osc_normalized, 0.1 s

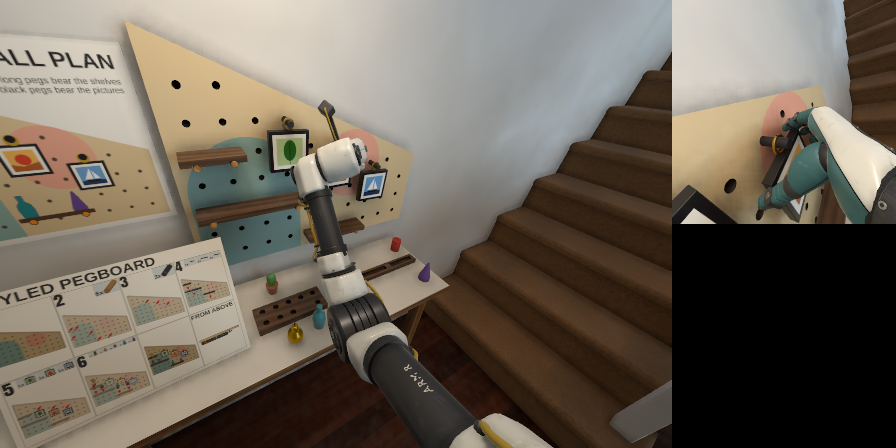R 722 -397 429, 90 -1 -44, 7 -99 15, 96, tips 15 -12 123, 21 96 126, 4 110 123, -13 108 121, -27 96 106. Base. Head -30 27. Camera 133 -49 645, 71 -44 -55, -49 -87 6

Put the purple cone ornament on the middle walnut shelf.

[0.000, 0.000, 0.000, 0.000, 0.000, 0.000, -1.00, 0.001, 0.012, 0.003, 0.000, 0.000, 0.000, 0.000, -0.015, 0.008, 0.000, 0.000, 0.000, 0.000, 0.000, 0.000, 0.000, 0.000, 0.000, 0.000, 0.000]
